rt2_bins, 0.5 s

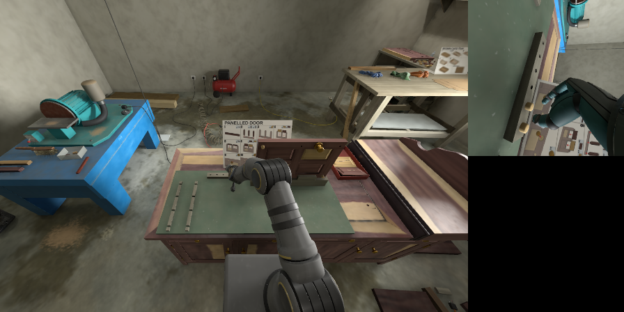R 632 151 69, 48 -43 -77, 67 75 -1, 15, tips 13 20 105, 13 59 105, 5 37 62. Base. Head 0 45. Camera 21 159 806, 71 0 -71, 0 -100 0

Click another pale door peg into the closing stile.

0 128 128 111 128 128 128 207 128 128 128 128 128 128 128 128 128 128 128 128 128 128
